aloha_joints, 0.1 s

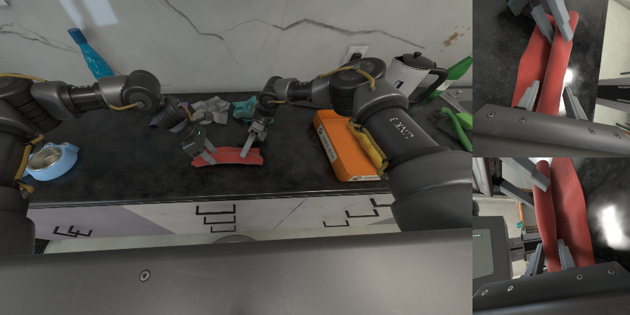R joints 89 11 -121 67 -50 76 86, 457 -46 34, -76 50 -42, 48 0 -87, 26. L joints 89 31 -95 111 -57 10 84, 455 65 41, -13 -49 -86, -99 0 15, 47. Torso joints 685. Base. Head -3 56. Camera 121 -4 519, 56 -3 -83, -5 -100 0
[1.550, 0.537, -1.662, 1.940, -0.992, 0.168, 1.469, 0.43, 1.561, 0.184, -2.108, 1.167, -0.881, 1.326, 1.500, 0.24, 0.685, 0.000, 0.000, 0.000, -0.054, 0.979]

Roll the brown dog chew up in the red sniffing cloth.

[1.544, 0.561, -1.662, 2.063, -0.967, -0.037, 1.467, 0.43, 1.560, 0.185, -2.107, 1.168, -0.881, 1.326, 1.500, 0.20, 0.686, 0.000, 0.000, 0.000, -0.054, 0.979]
